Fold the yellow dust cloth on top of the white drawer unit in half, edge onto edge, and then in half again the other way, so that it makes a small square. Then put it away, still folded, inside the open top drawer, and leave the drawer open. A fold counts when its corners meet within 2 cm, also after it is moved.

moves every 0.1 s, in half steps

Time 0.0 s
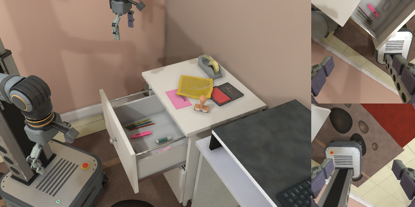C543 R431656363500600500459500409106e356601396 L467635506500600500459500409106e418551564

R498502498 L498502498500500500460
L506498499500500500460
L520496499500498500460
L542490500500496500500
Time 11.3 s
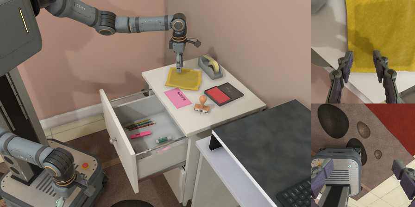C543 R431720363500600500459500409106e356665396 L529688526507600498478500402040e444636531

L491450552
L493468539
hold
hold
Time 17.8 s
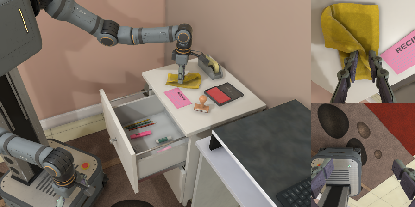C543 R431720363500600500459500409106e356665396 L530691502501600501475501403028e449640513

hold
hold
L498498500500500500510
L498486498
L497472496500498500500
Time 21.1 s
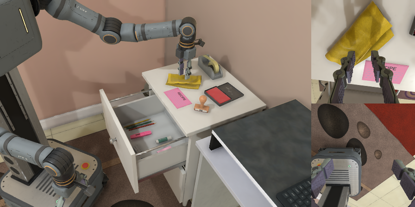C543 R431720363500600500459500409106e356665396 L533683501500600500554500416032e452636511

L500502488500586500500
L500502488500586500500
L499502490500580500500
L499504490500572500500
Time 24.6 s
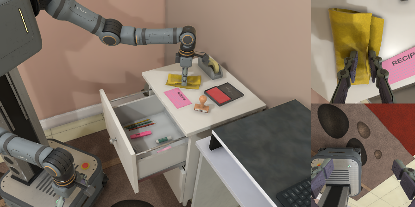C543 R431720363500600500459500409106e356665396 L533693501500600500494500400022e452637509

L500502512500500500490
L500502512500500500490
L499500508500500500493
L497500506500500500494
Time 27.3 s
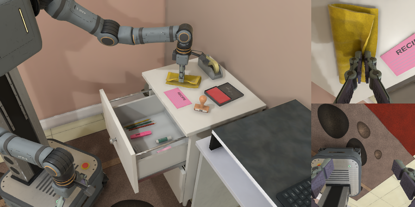C543 R431720363500600500459500409106e356665396 L530691503500600500479500402003e449639513

hold
hold
hold
L498500500500500500505
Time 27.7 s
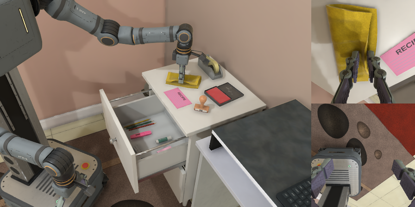C543 R431720363500600500459500409106e356665396 L530691502500600500478500403015e449639513

hold
hold
hold
L496498499500500500507
L496494499
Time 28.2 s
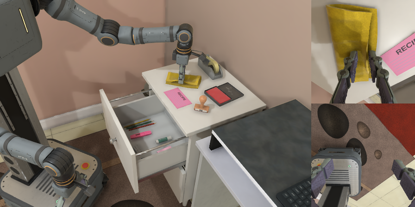C543 R431720363500600500459500409106e356665396 L530691503500600500478500402026e449639513

L495484497500500500510
L497474496
L497466496500500498507
L497462496
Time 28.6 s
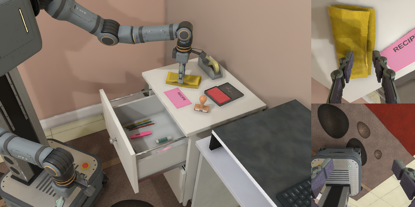C543 R431720363500600500459500409106e356665396 L530688502500600500478500403037e449639513

L498468500500484500500
L500478502500458500500
L505490503500432500500
L505496505500416500500
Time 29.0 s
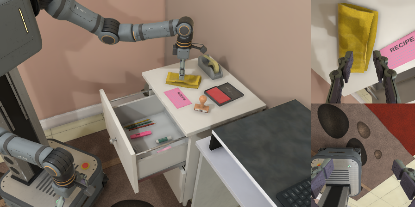C543 R431720363500600500459500409106e356665396 L530683502501600500490500400040e450638514

L505498505500408500500
L505498505500404500500
L505498505500402500500
L505498505500402500500
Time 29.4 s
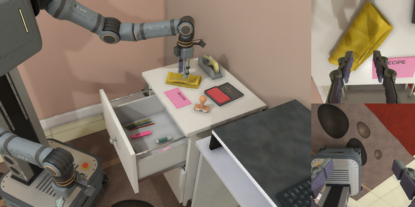C543 R431720363500600500459500409106e356665396 L532683503500600500547500412040e451637513

L505498507500404500500
L505498507500404500500
L505498505500406498500
L505498505500412498500
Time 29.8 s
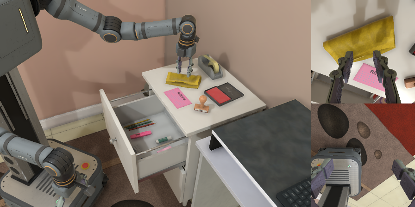C543 R431720363500600500459500409106e356665396 L533683504500600500586500449040e452635513

L503498504500430500500
L500498502500458500500
hold
hold
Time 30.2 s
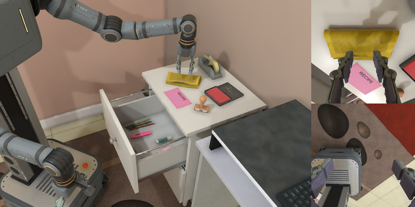C543 R431720363500600500459500409106e356665396 L533682505500600500597500477040e453635513

hold
hold
L498512500
L496522503500502500500
L496536503500504500500
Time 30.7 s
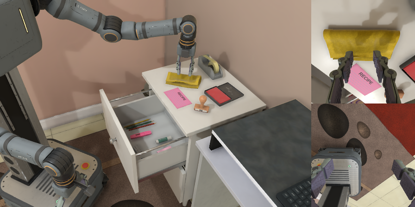C543 R431720363500600500459500409106e356665396 L533683505500600500597500477040e453635513

L494542503
L496542503
L496536503500502498500
L498530502
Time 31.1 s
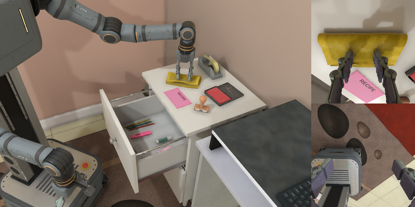C543 R431720363500600500459500409106e356665396 L533690506500600500597500476040e452636512

L496524501
L498516500
hold
hold
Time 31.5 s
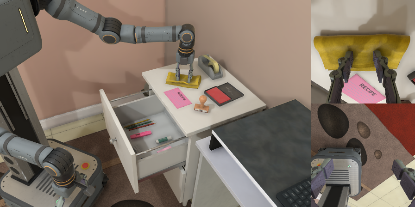C543 R431720363500600500459500409106e356665396 L533693506501600500597499475040e452637512

L498506500500500500490
L498506500500500500490
L498506498500500500490
hold
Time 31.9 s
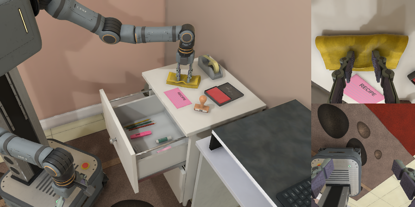C543 R431720363500600500459500409106e356665396 L533693506501600500597499475034e452637512

L498506500500500500492
hold
hold
L496506501
